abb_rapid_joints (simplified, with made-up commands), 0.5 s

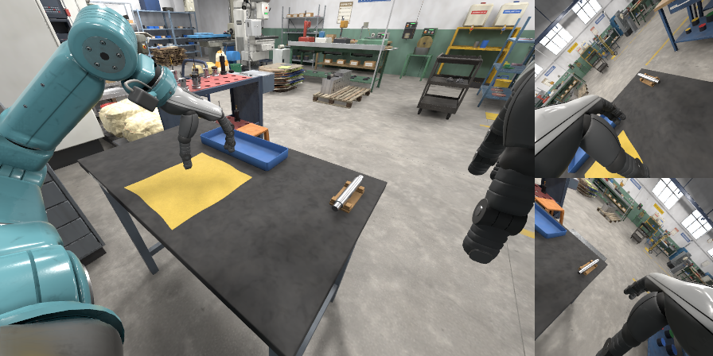R joints 150 12 -80 105 -80 99 -86, 409 14 1121, 0 0 -100, 100 0 0, 96, tips 15 -12 123, 21 106 124, 4 106 125. L joints -11 82 68 129 91 -94 28, 407 400 1016, 1 1 -100, -100 8 -1, 83, tips 15 2 124, 21 -95 126, 4 -96 125. Torso joints 162. Base. Head 42 36. Camera 200 58 1229, 61 54 -58, 66 -75 0
T_ROB_R: MoveAbsJ [150.2,12.2,-80.3,105.0,-79.8,98.9,-85.8], v10, fine, tool0;
T_ROB_R: g_MoveTo 96.0;
T_ROB_R: Set_thumb [15.0,-12.0,123.1];
T_ROB_R: Set_index [21.2,105.6,124.3];
T_ROB_R: Set_middle [4.0,106.3,125.3];
T_ROB_L: MoveAbsJ [-10.7,81.7,67.8,129.4,91.4,-94.0,28.0], v10, fine, tool0;
T_ROB_L: g_MoveTo 83.1;
T_ROB_L: Set_thumb [15.3,2.5,124.4];
T_ROB_L: Set_index [21.1,-95.2,125.5];
T_ROB_L: Set_middle [4.2,-96.1,125.3];
Set_torso [162.2];
Set_base [0.0,0.0,0.0];
Set_head [41.7,35.7];

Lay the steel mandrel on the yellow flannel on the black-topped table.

T_ROB_L: MoveAbsJ [-16.7,91.8,56.3,124.2,91.7,-69.9,13.0], v200, fine, tool0;
T_ROB_L: g_MoveTo 57.6;
T_ROB_L: Set_thumb [15.3,-16.8,124.4];
T_ROB_L: Set_index [21.1,-80.0,125.6];
T_ROB_L: Set_middle [4.2,-83.5,125.3];
